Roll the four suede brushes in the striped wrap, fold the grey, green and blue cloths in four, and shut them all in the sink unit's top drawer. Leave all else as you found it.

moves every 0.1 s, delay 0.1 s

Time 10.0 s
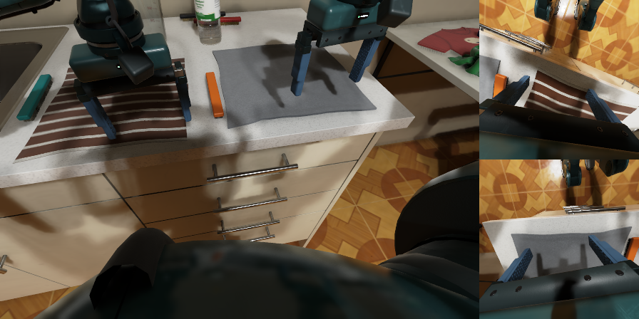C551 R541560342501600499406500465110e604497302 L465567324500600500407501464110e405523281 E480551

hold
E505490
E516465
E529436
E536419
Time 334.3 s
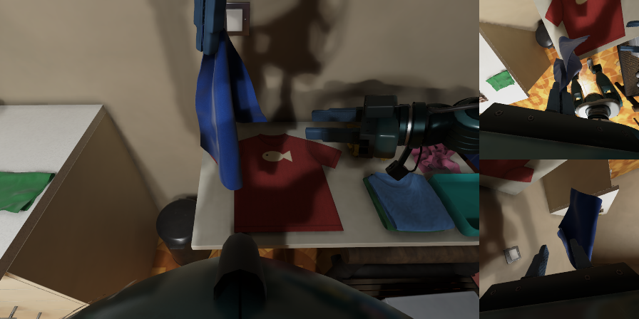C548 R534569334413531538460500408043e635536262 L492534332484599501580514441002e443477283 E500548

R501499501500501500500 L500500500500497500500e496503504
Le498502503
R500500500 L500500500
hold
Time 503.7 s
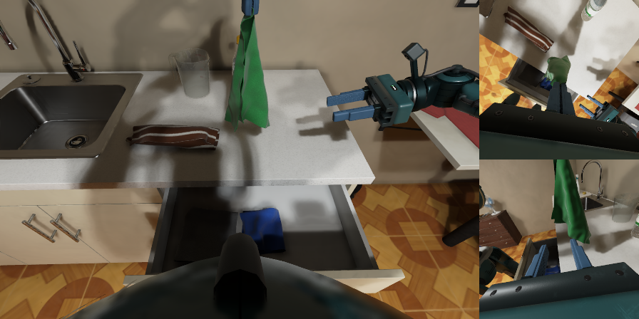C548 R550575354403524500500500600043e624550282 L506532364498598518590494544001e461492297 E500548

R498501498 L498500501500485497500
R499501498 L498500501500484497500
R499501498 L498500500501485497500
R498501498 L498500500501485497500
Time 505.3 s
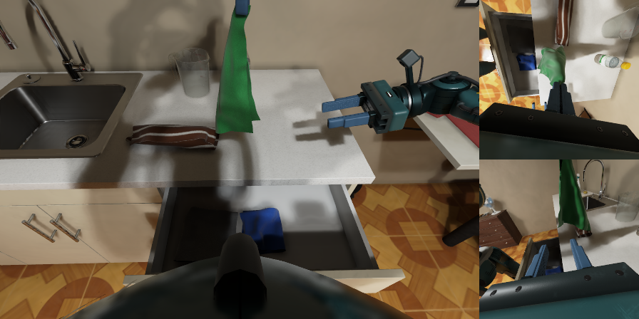C548 R547576350403524500500500600043e626550280 L503532365500598517513483598001e458490297 E500548

R499501499 L499500501500491499500
R499501499 L499500500500493499500
hold
L500500500500499499500
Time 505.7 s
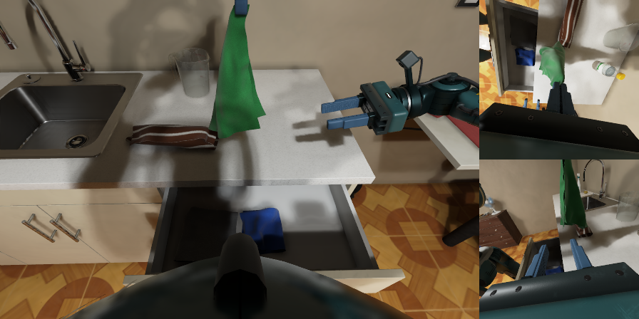C548 R546576350403524500500500600043e626550280 L502531365500598517500483598001e458490297 E500548

hold
hold
hold
hold
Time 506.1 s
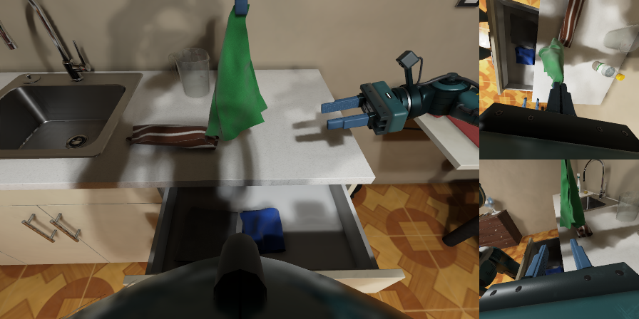C548 R546576350403524500500500600043e626550280 L503532365500599517500483599001e458490297 E500548

hold
hold
hold
hold
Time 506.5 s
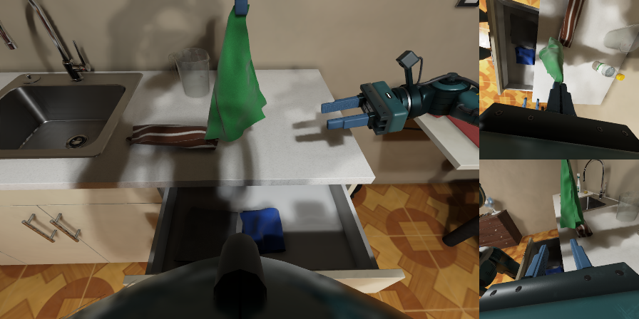C548 R546576350403524500500500600043e626550280 L502532365500599517500483599001e458490297 E500548

hold
hold
R498500501 L500499500500501501500
R497500501 L500499500500502501500
R496500502500499500500 L500500500500503500500
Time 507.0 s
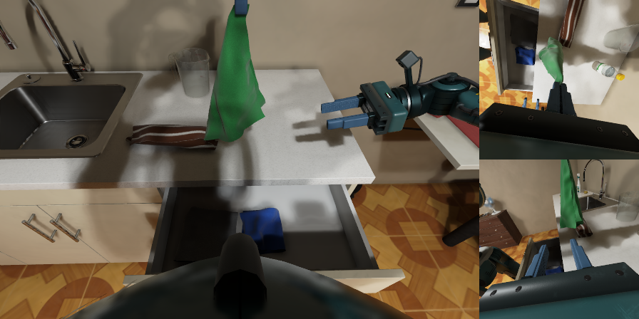C548 R546576350403524500500500600043e625550280 L502531365500599517502483598001e458490297 E500548

R496501503 L500501500500504500500
R495501503500499499500 L500500500500504501500
R494501503500499499497 L500500500500504501500
R494500503500499500500 L500500500500505501500
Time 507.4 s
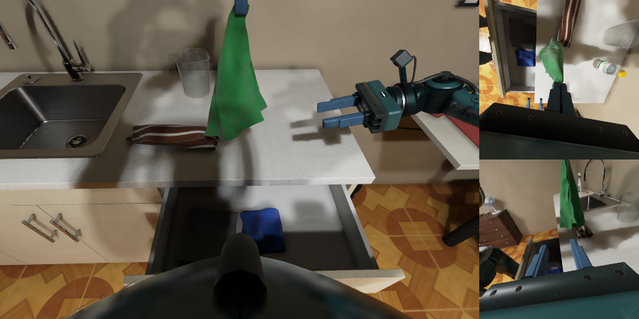C548 R543577351403525498498500600041e624550283 L502531365500599517508483598001e458490297 E500548

R494501503500499500500 L500500500500505501500
R493501504500499500500 L500500500500505501500
R493501504500498499497 L500500500500506501500
R493501504 L500500500500506501500
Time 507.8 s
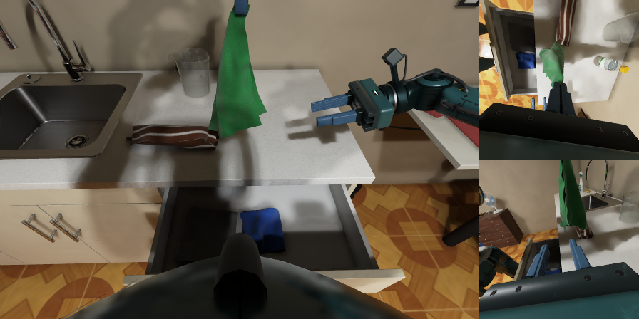C548 R541577353403525497496500600037e621551286 L503531365500599517515483597001e457490297 E500548

R492501504500499500500 L500500500500506501500
R493501504500499500500 L500500500500506501500
R493501504500498499497 L500500500500506501500
R493501504 L500500500500506501500
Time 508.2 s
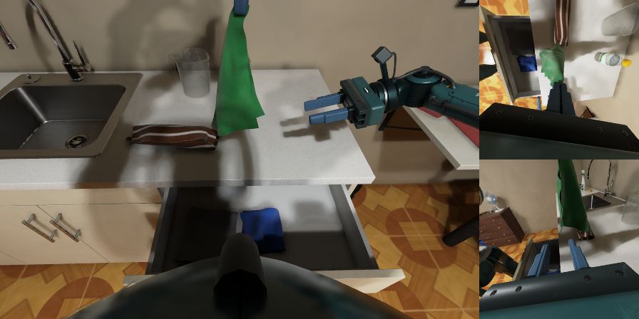C548 R538578354404526494494500600034e619551289 L502531365500598517525483595001e457490297 E500548

R493500504500499500500 L500500500500506501500
R493500503500499500500 L500500500500506501500
R494501503500499499497 L500500500500505501500
R494501503500499499500 L500500500500505501500
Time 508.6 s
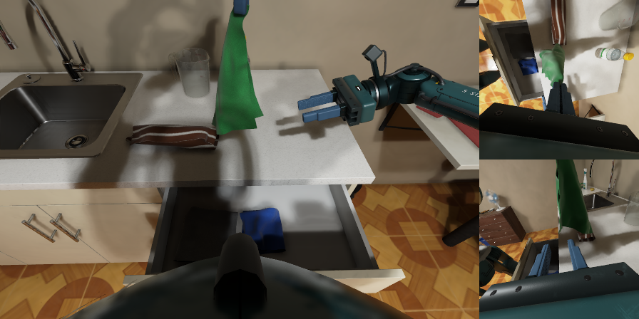C548 R534578356404527492492500600031e616552292 L502531365500598517534484593001e457491297 E500548

R494501503500499500500 L500500500500505501500
R495501503500499500500 L500500500500504501500
R496501503 L500500500500503501500
R497500502500499500500 L500500500500503500500
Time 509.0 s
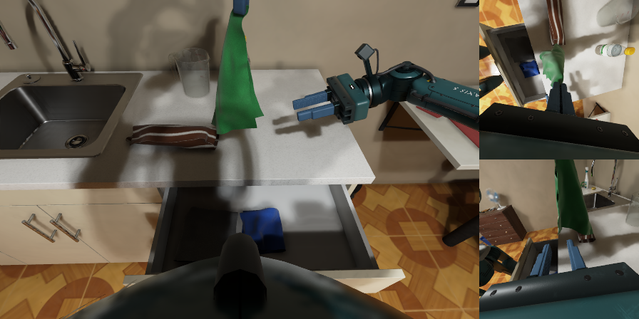C548 R532578357404527491490500600031e614552294 L502531365500598517540484590001e457491298 E500548

R498500501 L500500500500503500500
hold
hold
hold
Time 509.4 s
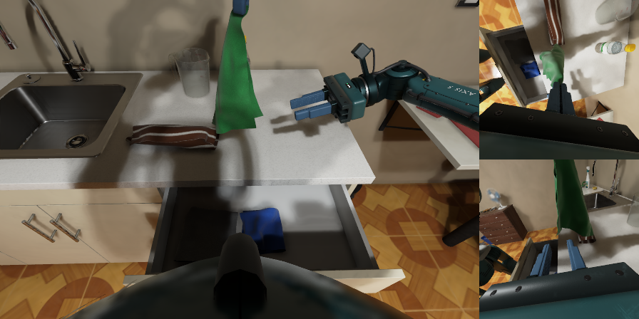C548 R531578358404527490490500599031e613552294 L502531365500598517542484589001e457491298 E500548

hold
hold
hold
hold
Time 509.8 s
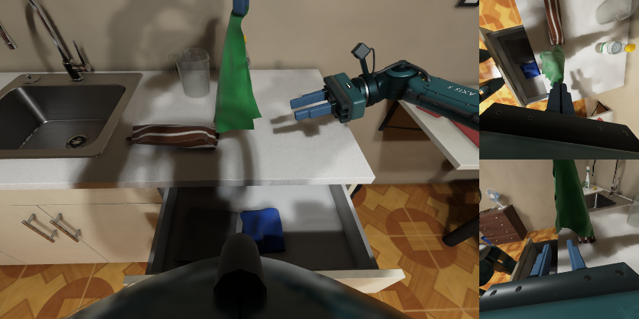C548 R531578358404527490490500599031e613552294 L502531365500598517542484589001e457491298 E500548

hold
hold
hold
hold
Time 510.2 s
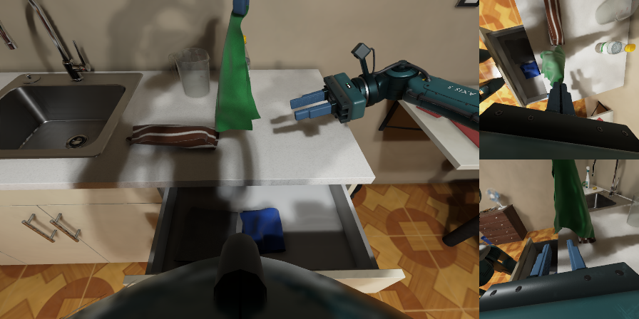C548 R531578358404527490490500599031e613552294 L502531365500598517542484589001e457491298 E500548

hold
hold
hold
hold
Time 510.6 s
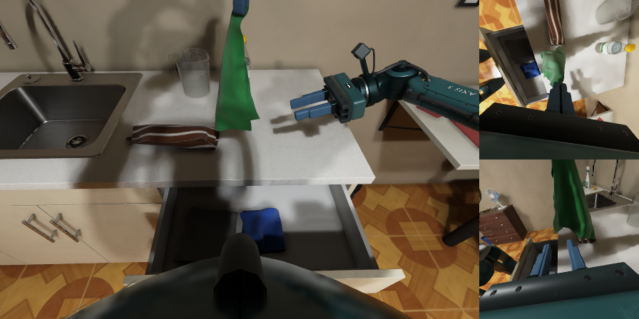C548 R531578358404527490490500599031e613552294 L502531365500598517542484589001e457491298 E500548

hold
hold
hold
hold
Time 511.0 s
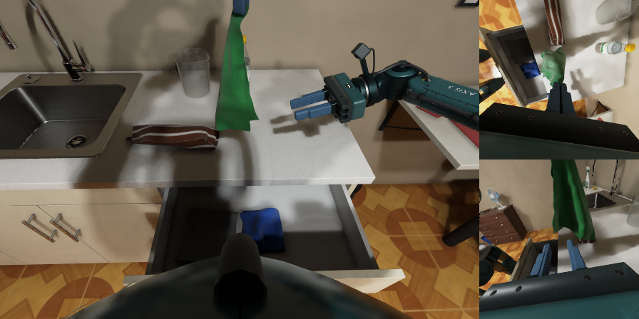C548 R531578358404527490490500599031e613552294 L502531365500598517542484589001e457491298 E500548

hold
R497500499500502499497
R494500498500505499500
R492500497500507499500
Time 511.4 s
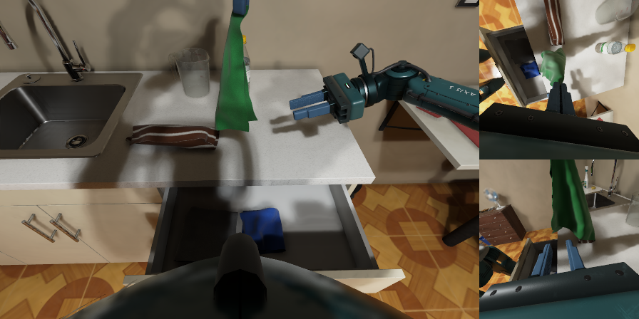C548 R530578357404528495495500600028e615552293 L502531365500598517542484589001e457491298 E500548

R490500497500508499500e508494493
R488499496500509499500
R488498496499510498497
R488499496499511498500
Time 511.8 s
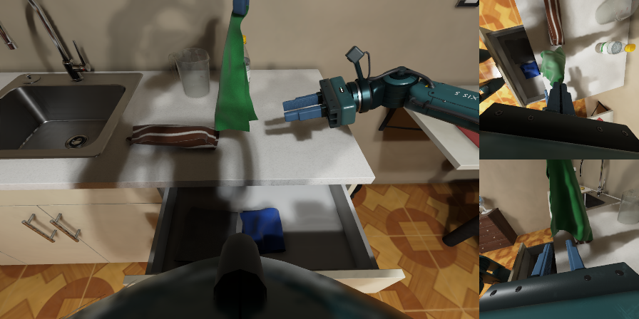C548 R524578355405531509509501600025e618549290 L502531365500598517542484589001e457491298 E500548

R487499496500511498500
R488500496500511498500
R488499496500510499500
R489499496500509499500
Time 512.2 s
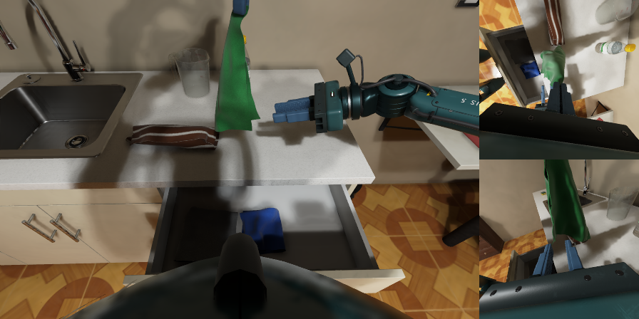C548 R519578353409533524525500597025e621547287 L502531365500598517542484589001e457491298 E500548

R491499496500508499497
R493500497500507499500
R495500498500505499500
hold
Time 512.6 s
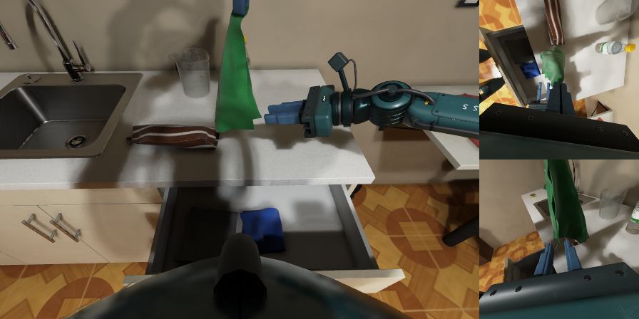C548 R516578352412534532534500594022e621542287 L502531365500598517542484589001e457491298 E500548

R499500500
hold
hold
hold
hold
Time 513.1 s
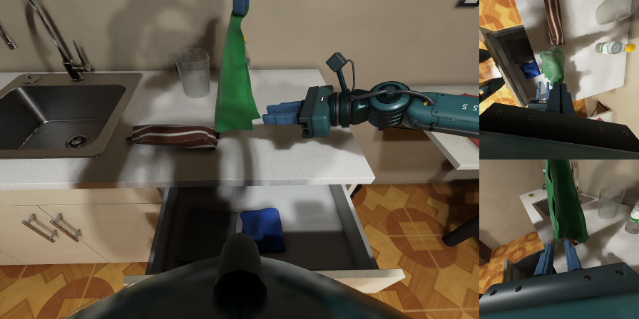C548 R516578352412534532534500594022e621542288 L502531365500598517542484589001e457491298 E500548

hold
hold
hold
hold
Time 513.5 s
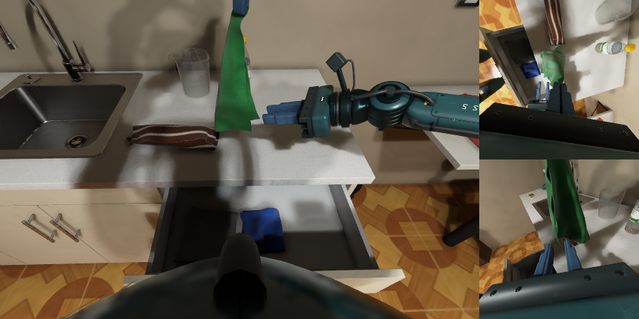C548 R516578352412534532534500594022e621542288 L502531365500598517542484589001e457491298 E500548

hold
hold
hold
hold
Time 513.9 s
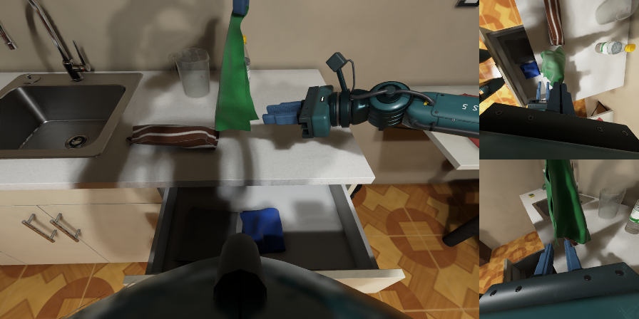C548 R516578352412534532534500594022e621542288 L502531365500598517542484589001e457491298 E500548

hold
hold
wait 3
R498500500
R496501501
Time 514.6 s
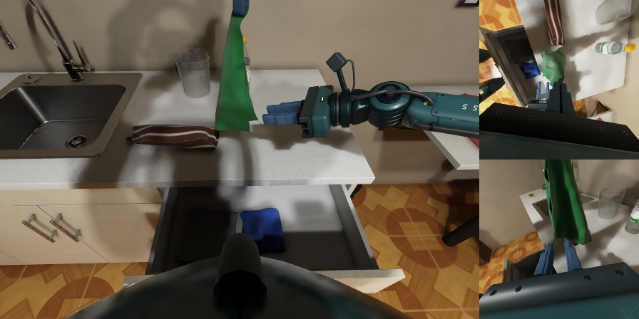C548 R516578352412534532534500594022e621542288 L502531365500598517542484589001e457491298 E500548

R494502502
R494502502
R493502502
R493502503
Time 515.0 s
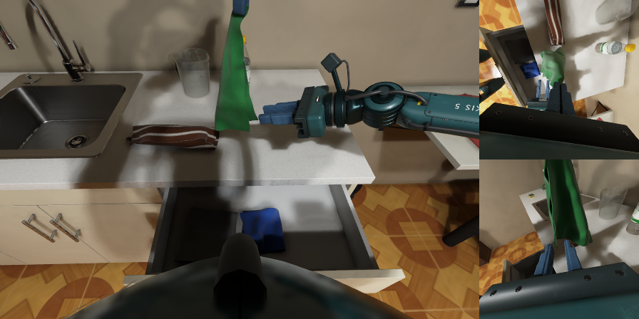C548 R513578353412534532534500594022e619542290 L502531365500598517542484589001e457491298 E500548

R493502503
R493502502
R495501502
R496501502
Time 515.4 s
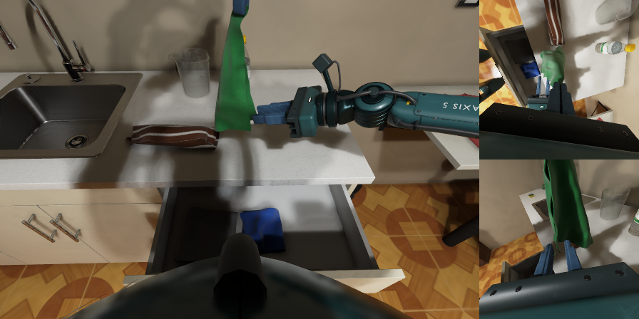C548 R510579354412534532534500594022e617542292 L502531365500598517542484589001e457491298 E500548

hold
hold
hold
hold
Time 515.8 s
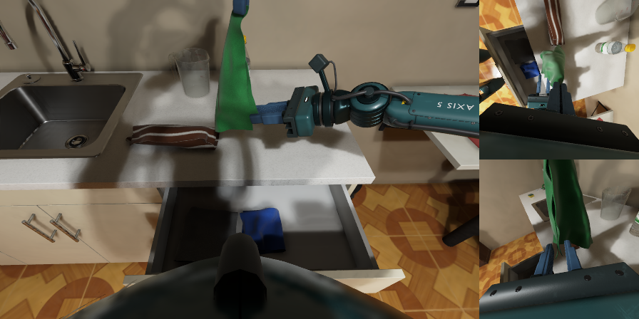C548 R509579355412534532534500594022e616542293 L502531365500598517542484589001e457491298 E500548

hold
R500500500500500500497
hold
R501500500
hold
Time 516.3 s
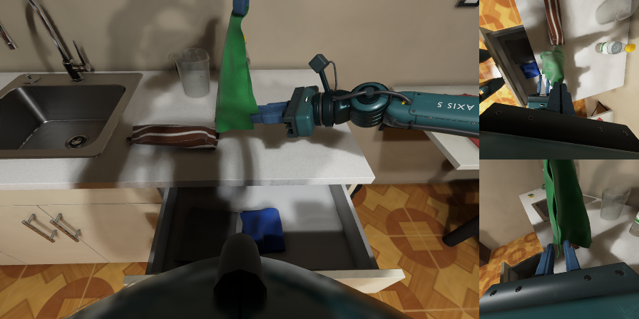C548 R510579355412534532534500594019e617542293 L502531365500598517542484589001e457491298 E500548

R501499500
R501499500500500500497
hold
R501500500
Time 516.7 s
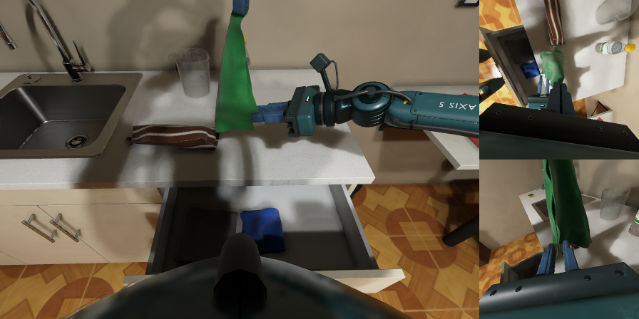C548 R510579355412534532534500594016e617542292 L502531365500598517542484589001e457491298 E500548

hold
hold
hold
R500500500500500500494
